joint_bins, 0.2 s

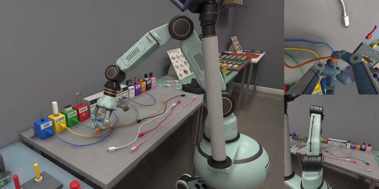R joints -32 15 107 29 36 -80, 376 350 890, 1 45 -89, 2 89 45, 18, tips 0 28 102, 12 2 144, -11 2 143. Torso joints 149. Base. Camera -253 933 1354, 53 -77 -34, -82 -57 1

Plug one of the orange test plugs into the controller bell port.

137 125 131 130 119 144 27 128 128 128 128 128 128 128 128 128 128 128 128 128
